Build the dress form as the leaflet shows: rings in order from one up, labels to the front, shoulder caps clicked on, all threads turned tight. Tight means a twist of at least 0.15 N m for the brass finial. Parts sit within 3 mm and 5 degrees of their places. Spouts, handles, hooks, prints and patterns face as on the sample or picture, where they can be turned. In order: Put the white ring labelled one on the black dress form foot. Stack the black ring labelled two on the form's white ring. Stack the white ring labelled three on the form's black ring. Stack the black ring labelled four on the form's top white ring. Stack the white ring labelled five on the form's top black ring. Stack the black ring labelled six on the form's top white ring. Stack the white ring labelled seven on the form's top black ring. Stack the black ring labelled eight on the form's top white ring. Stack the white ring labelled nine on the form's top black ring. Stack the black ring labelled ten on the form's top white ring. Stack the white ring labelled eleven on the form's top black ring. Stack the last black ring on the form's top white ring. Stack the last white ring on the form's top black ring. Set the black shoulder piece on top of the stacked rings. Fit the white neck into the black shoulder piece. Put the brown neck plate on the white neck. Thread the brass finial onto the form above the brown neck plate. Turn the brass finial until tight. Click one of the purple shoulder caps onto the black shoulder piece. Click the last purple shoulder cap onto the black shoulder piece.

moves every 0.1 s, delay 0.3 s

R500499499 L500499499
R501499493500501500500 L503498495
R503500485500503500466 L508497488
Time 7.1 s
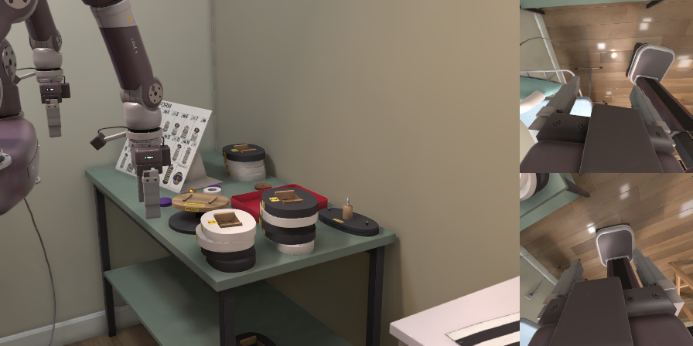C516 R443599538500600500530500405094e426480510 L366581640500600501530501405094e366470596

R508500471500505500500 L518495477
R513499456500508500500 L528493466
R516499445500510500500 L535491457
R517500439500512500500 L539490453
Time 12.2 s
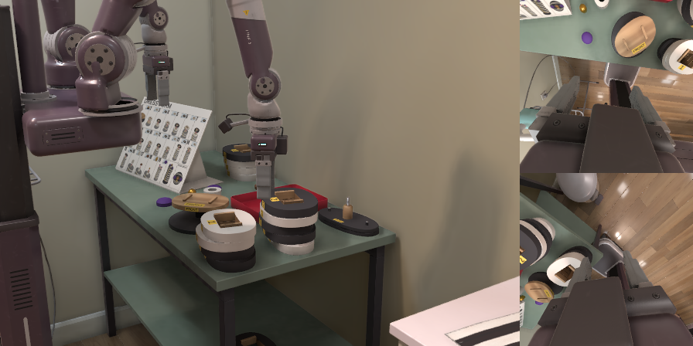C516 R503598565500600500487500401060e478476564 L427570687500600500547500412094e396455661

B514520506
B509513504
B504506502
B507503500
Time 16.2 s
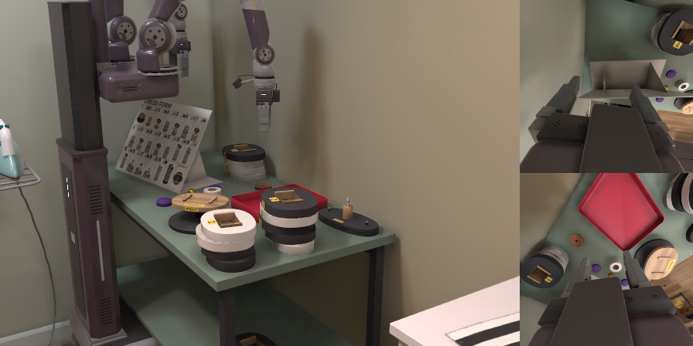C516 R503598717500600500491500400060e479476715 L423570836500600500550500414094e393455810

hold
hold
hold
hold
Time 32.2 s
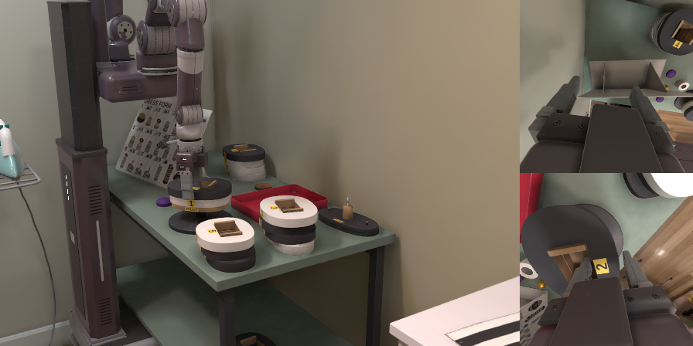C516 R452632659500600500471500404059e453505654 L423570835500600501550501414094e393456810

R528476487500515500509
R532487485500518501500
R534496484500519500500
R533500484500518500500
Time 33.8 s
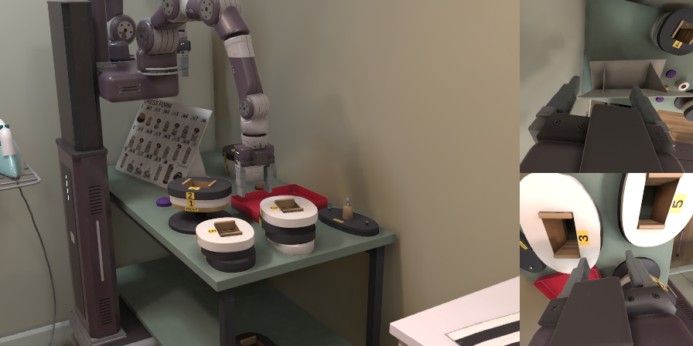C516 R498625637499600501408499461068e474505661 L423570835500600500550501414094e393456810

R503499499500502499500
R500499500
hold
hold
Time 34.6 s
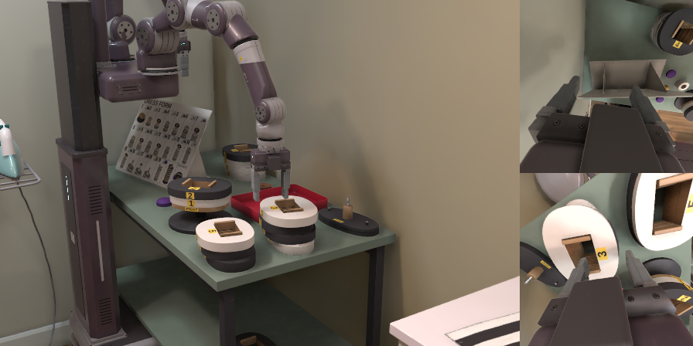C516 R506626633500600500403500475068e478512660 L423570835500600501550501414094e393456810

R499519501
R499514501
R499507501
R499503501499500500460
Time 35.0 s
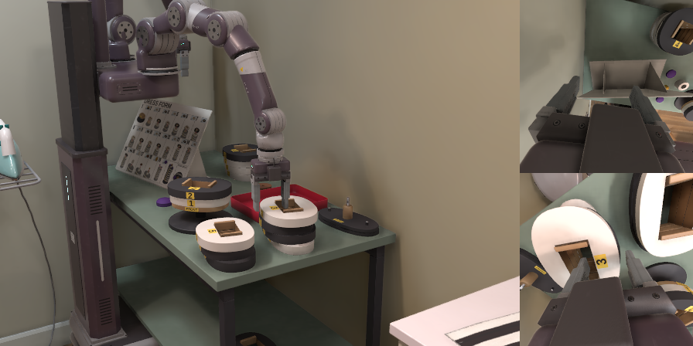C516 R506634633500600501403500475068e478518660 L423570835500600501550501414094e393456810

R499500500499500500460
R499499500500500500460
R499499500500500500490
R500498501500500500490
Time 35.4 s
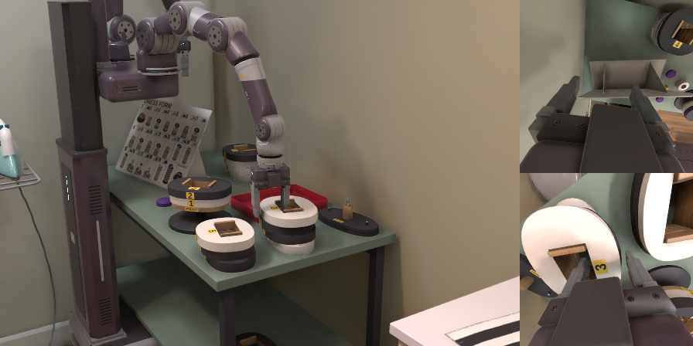C516 R506637633500600500403500475053e479522660 L423570835500600501550501414094e393456810

R499491501500500500490
R498482501
R488471505500495499500
R475462510500488500500
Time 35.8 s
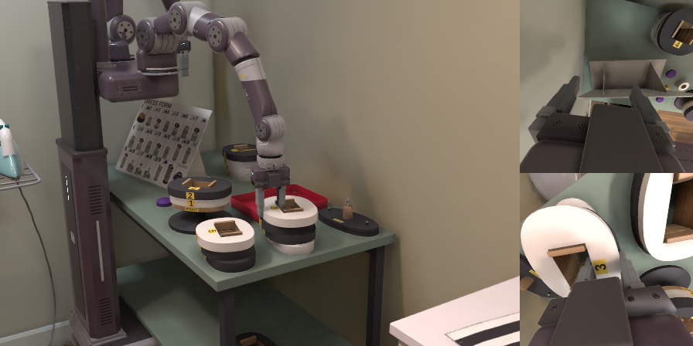C516 R506637633500600500403500475045e479522660 L423570835500600501550501414094e393456810

R460463515500480500500
R449470520501474501500
R443481524501471501500
R442489526500470501500
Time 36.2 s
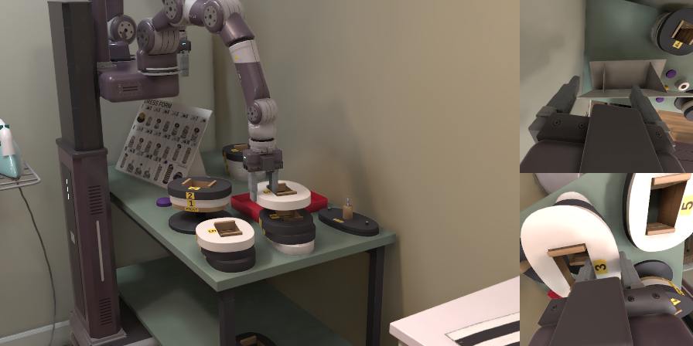C516 R500625635501600499407500464045e476509660 L423570835500600501550501414094e393456810

R441493528500469501500
R442494529500468501500
R448495528501471501500
R456496526501475501500
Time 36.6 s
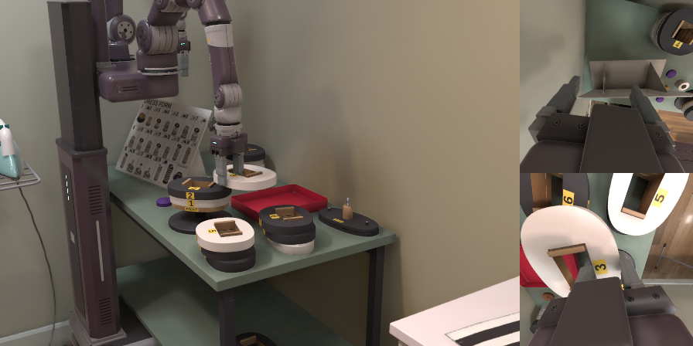C516 R476618645501600499430500429045e465495661 L423570835500600501550501414094e393456810

R467497520500481501500e480496500 Le500501500
R478497514500487501500
R488498507500493501500
hold
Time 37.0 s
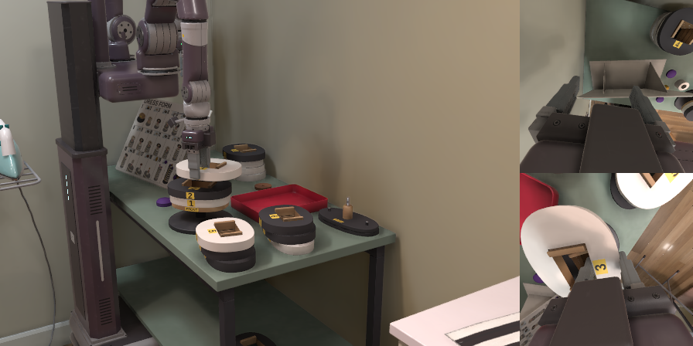C516 R456616655501600500463500407045e454490660 L423570835500600501550501414094e393456810

R499499501
hold
R500499501 Le495505496
R500505501
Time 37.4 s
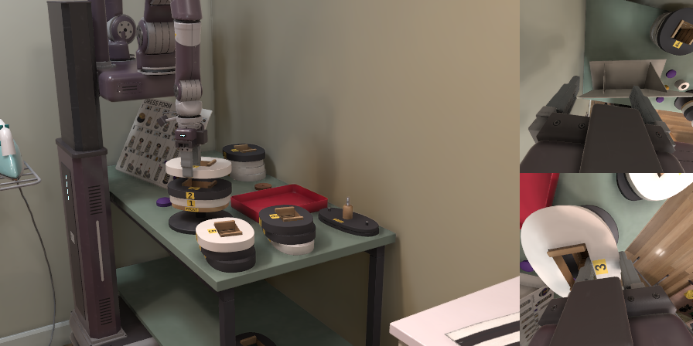C516 R452616658500600500471499404045e451489659 L423570835500600501550501414094e393456810

R499512501
R499516501
R500518501500500499500
R500516501
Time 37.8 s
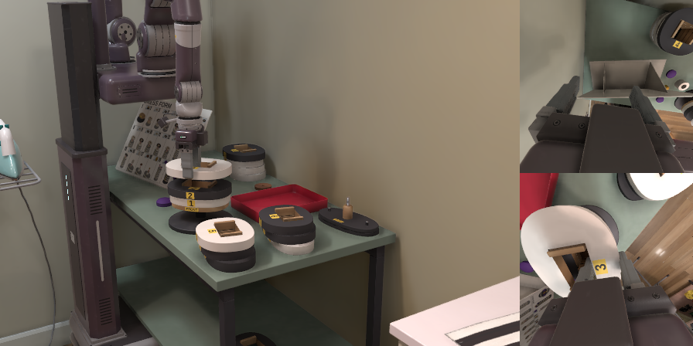C516 R452618658500600500471499404045e451490660 L423570835500600501550501414094e392457808

R499512501
R499506502
hold
hold
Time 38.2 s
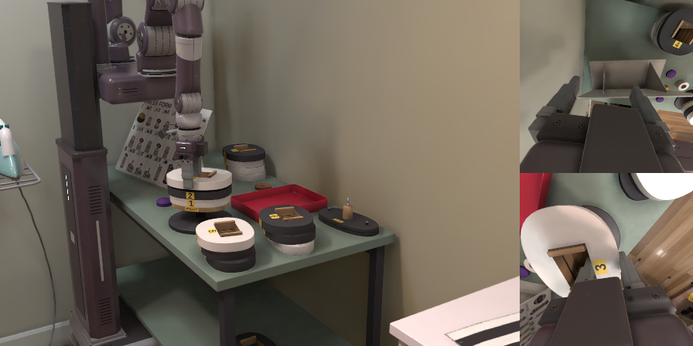C516 R452625658500600500471500404045e452497657 L423570835500600501550501414094e392457808

hold
R500500500500500500518
hold
hold
hold
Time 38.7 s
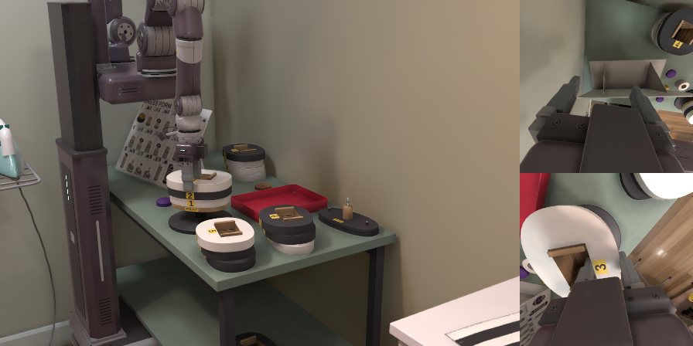C516 R452626658500600500471500404045e452499656 L423570835500600501550501414094e392457808

hold
R499492501
R500483501
R508475507500501500500
R518472515500503500509
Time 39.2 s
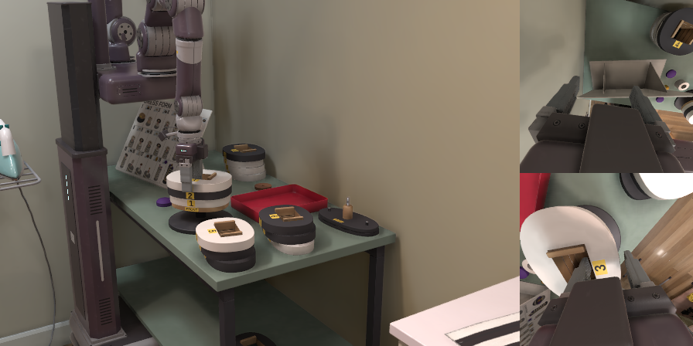C516 R452626658500600500471500404063e452499656 L423570835500600501550501414094e392457808

R531479526500506500500
R542489536500508500500
R546497543501509500500
R544499546501510499500
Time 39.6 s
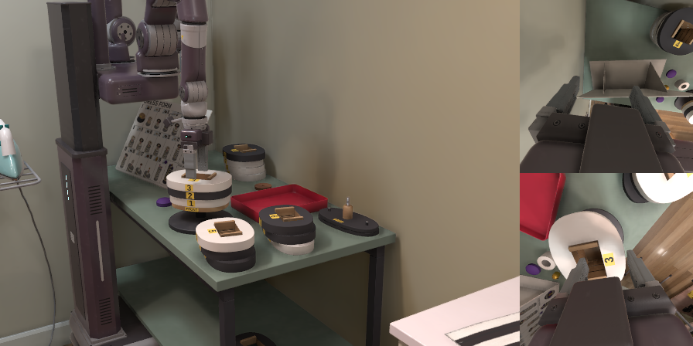C516 R457616662500600499468500405072e454490662 L423570835500600501550501414094e392457808

R541500548501510499500
R538500550501511499500
R534502552501511499500
R530504554501511499500
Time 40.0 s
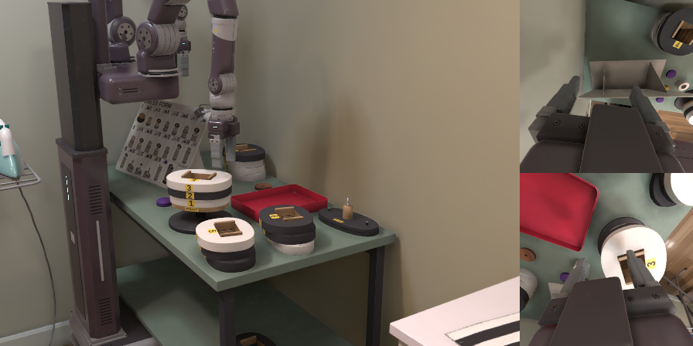C516 R475614680500600499456499410072e471488679 L423570835500600501550501414094e392457808

R525506556500511499500e523507551 Le500501500
R520507558500511499500e518508553
R515508560501512499500e511509554
R511507562501512499500e503508553
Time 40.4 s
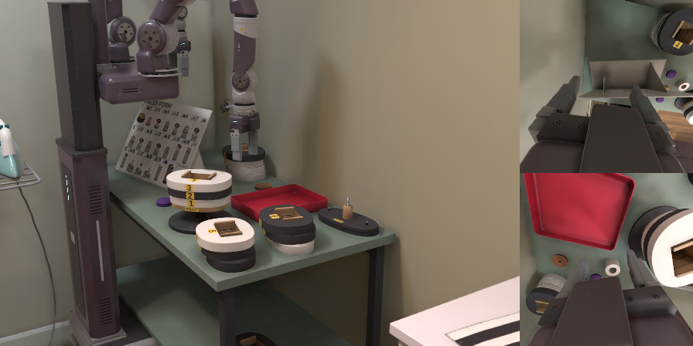C516 R489616702500600500442500418072e482489700 L423570835500600501550501414094e392457808

R505506562501512500500e496509554
R500506563501512500500e491508552
R496505563501511499500e489507553 Le500501500
R492505563501511499500
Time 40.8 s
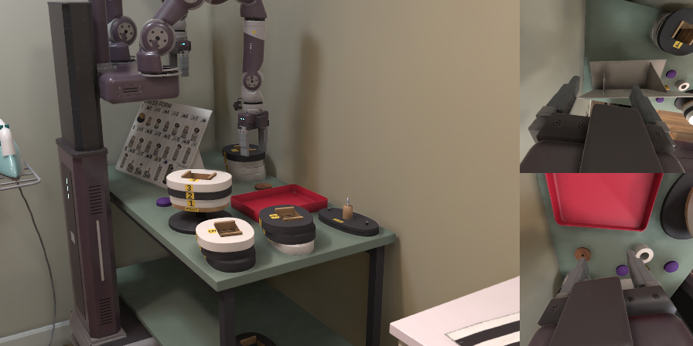C516 R494619727500600499429499429072e488492723 L423570835500600501550501414094e391457808

R487505562501511500500
R483505561501510500500
R485503547501508500500
R490502530501505500500
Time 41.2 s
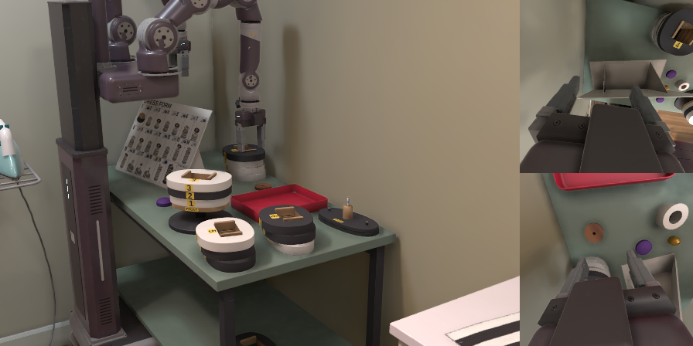C516 R491622752500600499419500442072e485495747 L423570836500600501550501414094e391457808

R494501520501503500500
R494501517501503500500
R493500516501503500500
R492500516501502500500
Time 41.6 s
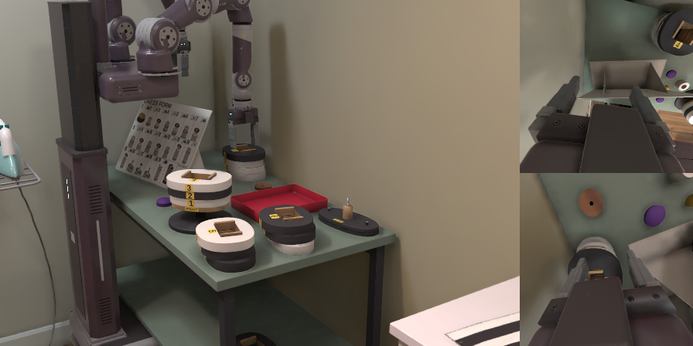C516 R484624769500600499413500450072e479497763 L423570836500600500550500414094e391457808

R492501517501502501500
R488502524500504501500
R483502530500505500500e482505519 Le504497503
R484502529500504500500e479506516
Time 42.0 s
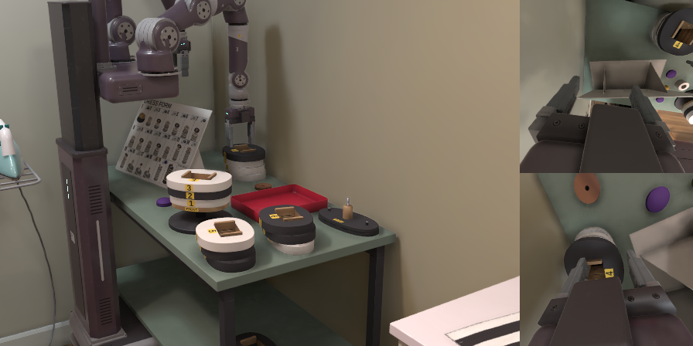C516 R481625776500600500412501453072e475498768 L423570836500600500550501414094e391457808

R488502521499503500500e482506509 Le496504497
R494498511499502499500
R499498504
hold
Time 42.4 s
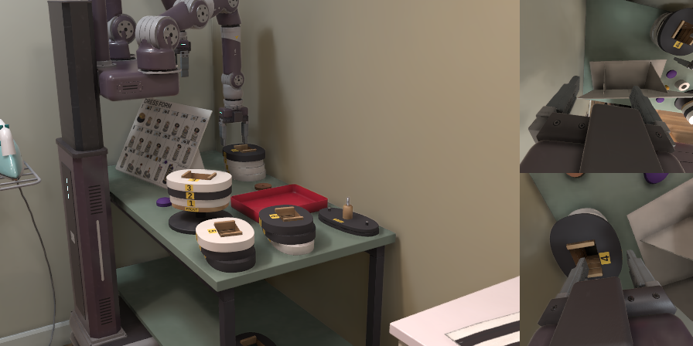C516 R475626787499600500409500459072e469500775 L423570836500600500550500414094e392457809

hold
hold
hold
R499499498
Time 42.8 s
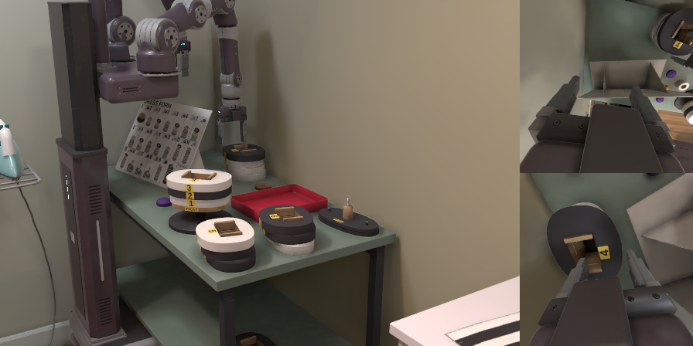C516 R474626789500600500408500460072e466501777 L423570836500600500550500414094e392457808

R499499497
hold
hold
R500499499
hold
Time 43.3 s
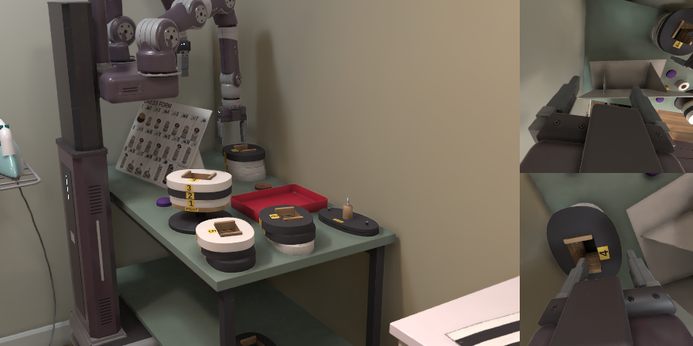C516 R474626788501600500408500460072e466501777 L423570836500600500550500414094e392457808

R499501499
R497506498
R495512497
R496519497
R497521498
R498518498
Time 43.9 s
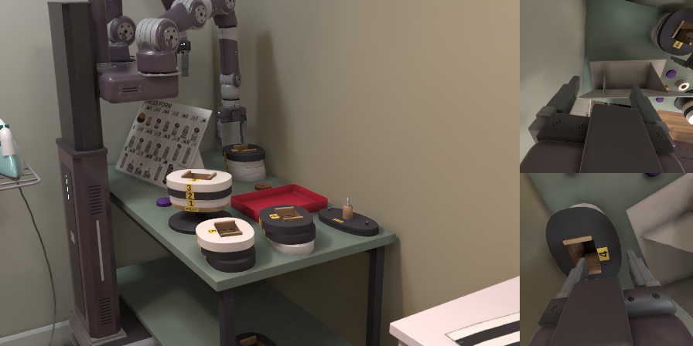C516 R474627788500600500408500460072e467502777 L423570836500600500550500414094e392457808

R499512499
R500506499
R499502499501500500460
R499500499501500500460
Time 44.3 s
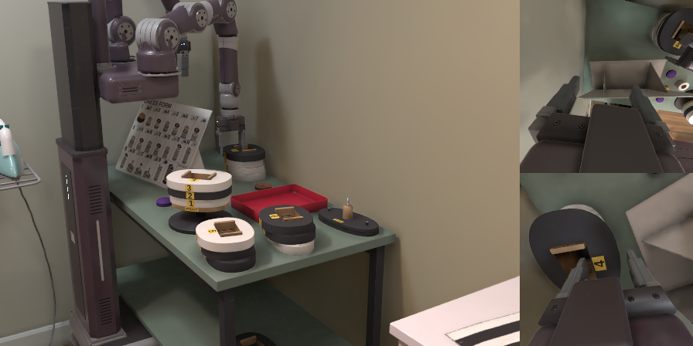C516 R473635787500600500408500460072e467509779 L423570836500600500550500414094e392457808

R500500499500500500460
R500499499500500500490
R500497499500500500490
R501488499500500500490
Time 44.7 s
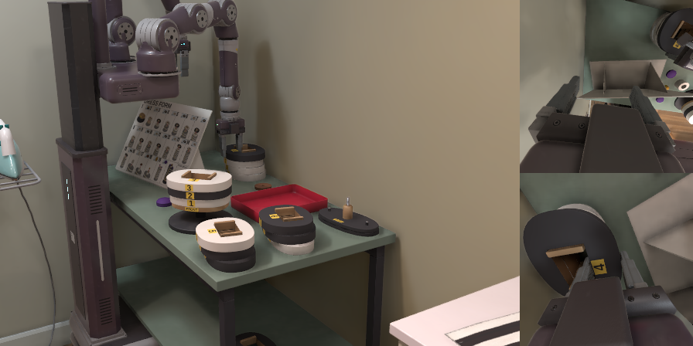C516 R473637787500600500408500460049e467511779 L423570836500600500550500414094e392457808

R504480493500499500500
R513479475500496500500
R522482457500494500500
R526485446500492500500
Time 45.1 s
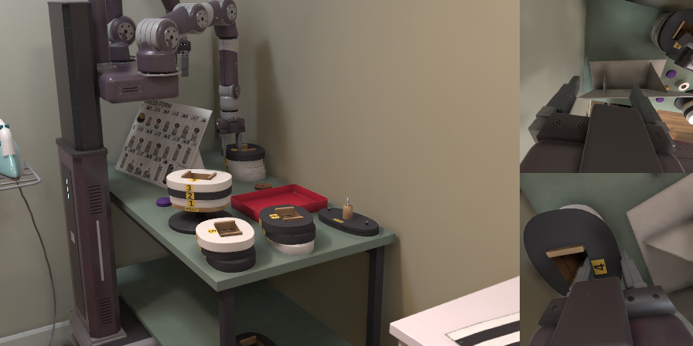C516 R473635787500600500408500460049e467509779 L423570836500600500550500414094e392457808

R527487442499491500500
R525488439499490499500
R522488438499490499500
R517488437499490499500
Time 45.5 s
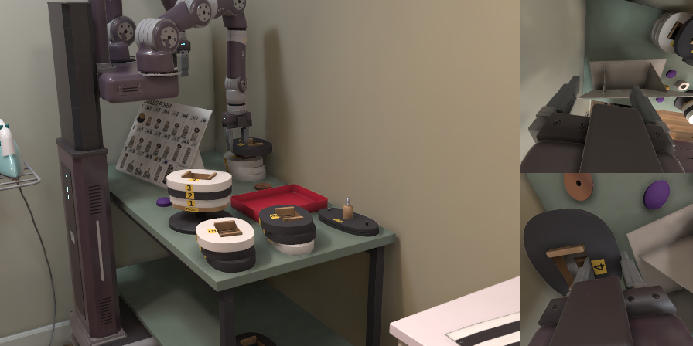C516 R480628772500600501412500452049e477501767 L423570836500600500550500414094e392457808

R513488436499489499500
R508487435499489499500
R504487435499489500500
R498487434498488500500
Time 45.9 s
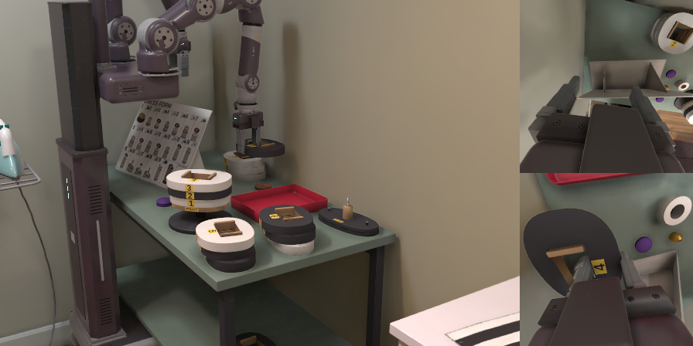C516 R490623747500600501420501440049e490496745 L423570836500600500550500414094e392457808

R492486435498488500500
R486486436499488499500
R480487438499488500500
R474490440498488500500
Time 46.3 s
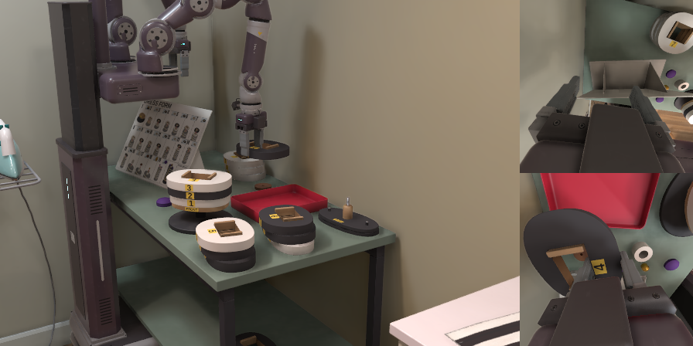C516 R492618720500600501431501427049e494491719 L423570835500600500550500414094e392457808

R469492442498488500500
R463493445499488500500
R458494448499489500500
R455495451498489500500
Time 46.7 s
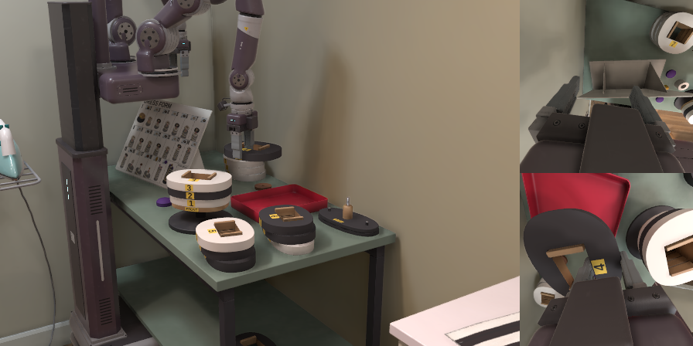C516 R485613694500600501445501417049e487487692 L423570835500600500550500414094e392457809

R454495456498490501500
R457496463499492501500
R462496471499493501500
R472497481499495501500
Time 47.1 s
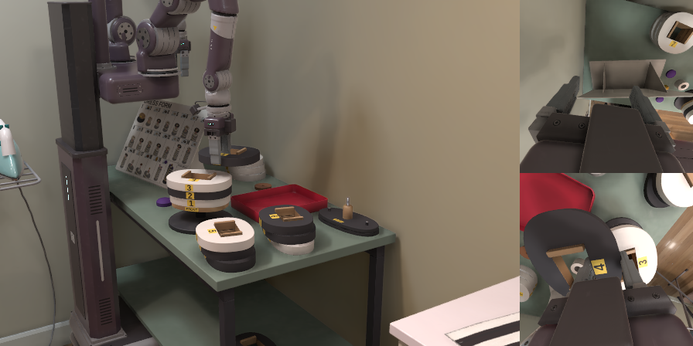C516 R469611671501600501460501408049e471484668 L423570835500600500550500414094e392457809

R483498488499497501500
R493499495
R498499499
hold
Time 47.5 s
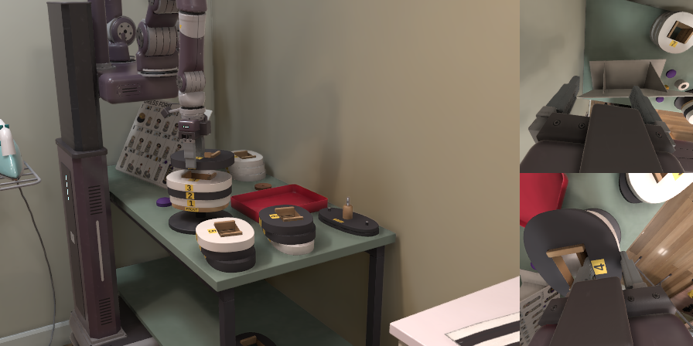C516 R453610659501600500470501405049e454483656 L423570835500600500550501414094e392457809

hold
hold
hold
R500499502
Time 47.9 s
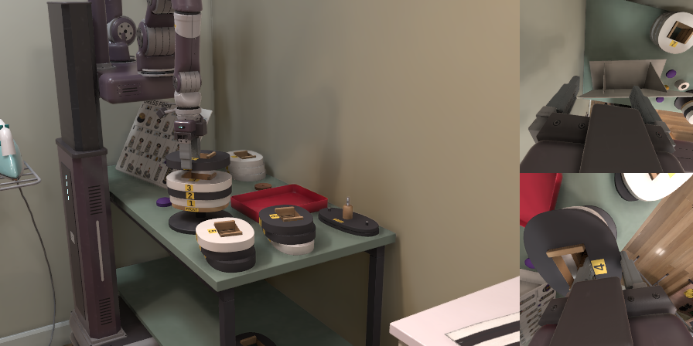C516 R451610657500600500471500404049e452483655 L423570835500600501550501414094e392457808

hold
R500499502
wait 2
R500506501
R500513501501499500500
R500517501
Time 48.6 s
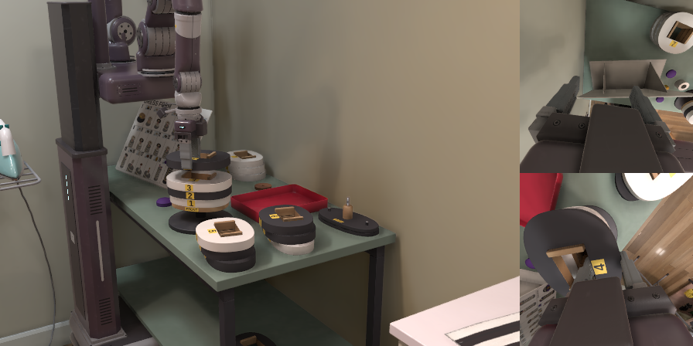C516 R452610658500600500471500404049e452483656 L423570835500600501550501414094e392457808

R500517500
R499514500
R499510501
R499505502
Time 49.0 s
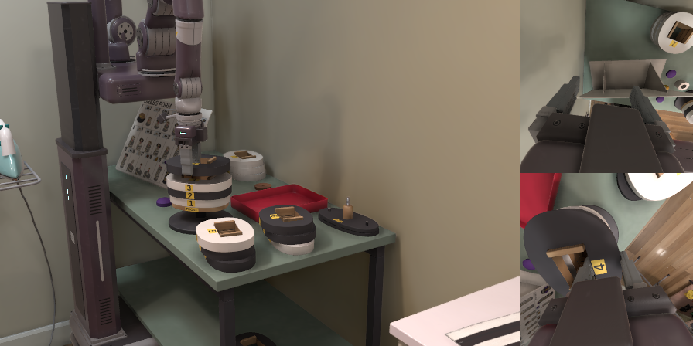C516 R452615658500600501471501404049e454488653 L423570835500600500550501414094e392457808

hold
R500500501
hold
R500501501500500500518
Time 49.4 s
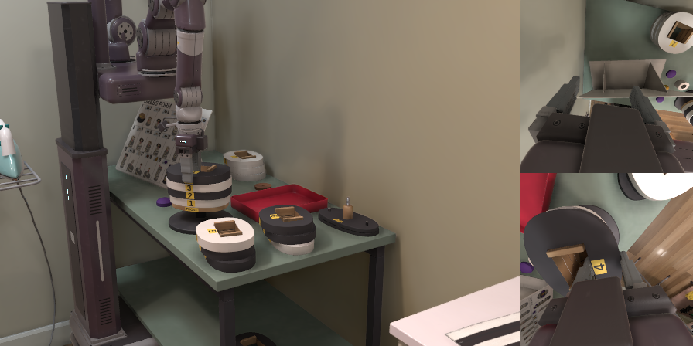C516 R452620658500600501471501404049e454493651 L423570835500600501550501414094e392457808

hold
hold
hold
R499497501
R499489501
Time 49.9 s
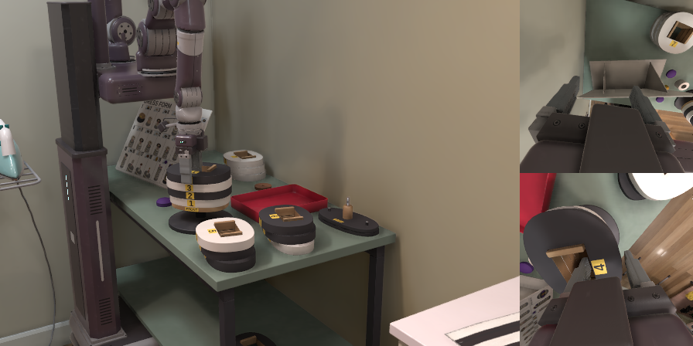C516 R452620658500600501471501404067e455494651 L423570835500600501550501414094e392457809

R500481498500501500500
R503474488500507500500
R506472475500515500507
R510482459500524500500
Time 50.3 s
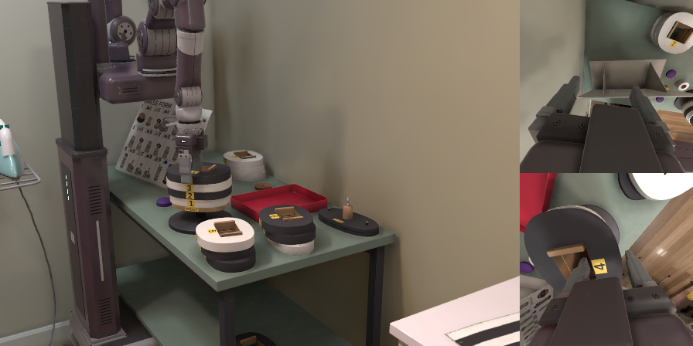C516 R452619658500600501471501404067e454492651 L423570835500600501550501414094e392457808

R513495447500530500500
R514511443500532500500
R513524445499531500500
R513533449499530500500
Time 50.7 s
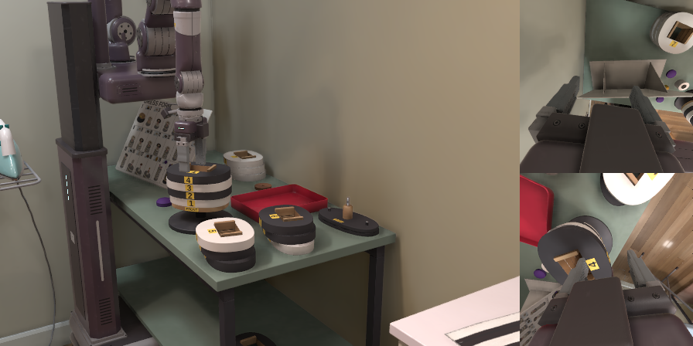C516 R454609648500600501453500412074e451483654 L423570835500600500550501414094e392457809

R512536453499528500500
R510534459499524500500
R508530465499520499500
R506522474498515499500
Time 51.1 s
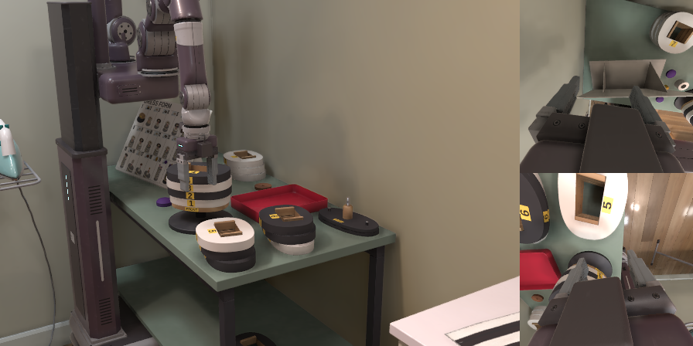C516 R460618624500600501419500442074e451495646 L423570835500600500550501414094e392457808

R504515484498510500500
R502507493499505500500
R501502498
hold
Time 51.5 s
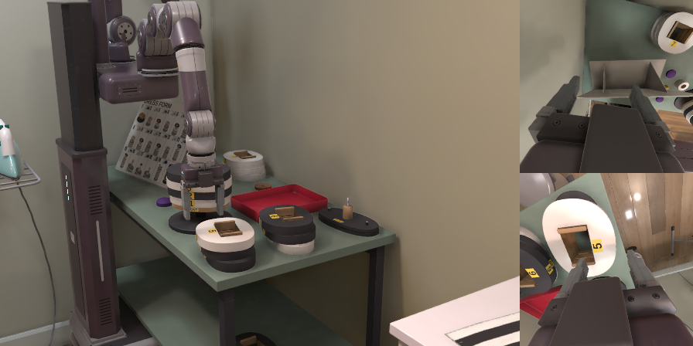C516 R464630609500600501405500469074e452512641 L423570835500600500550501414094e392457809

hold
R501505502499500500500
R503511502
R503518502
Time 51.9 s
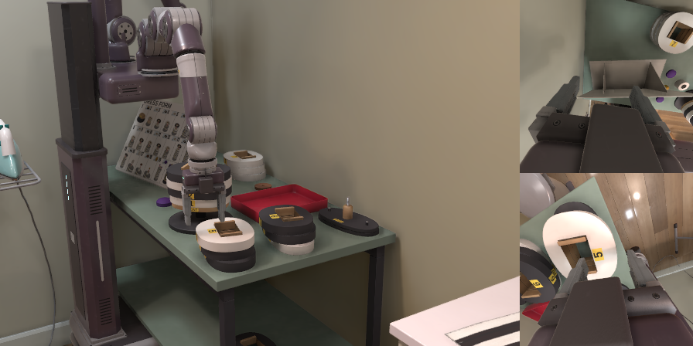C516 R465632607500600501404500473074e452515640 L423570835500600501550501414094e392457809

R502521502
R500519501
R500513501
R499507501
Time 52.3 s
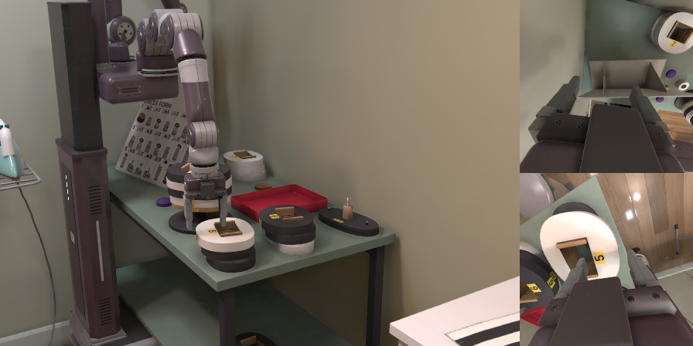C516 R466637607500600500404500473074e453519640 L423570835500600501550501414094e392457809

R500502501499500500460
R500500501500500500460
R500499501500500500460
R499499501500500500490
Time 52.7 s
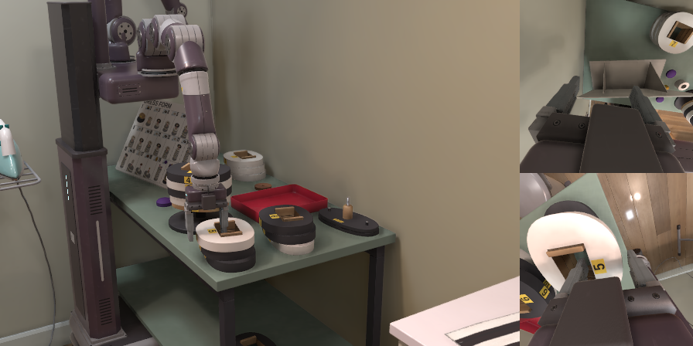C516 R466643607500600500404500473074e453526640 L423570835500600501550501414094e392457809

R499498501500500500490
R500491501500500500490
R500481501
R498466504500497500500
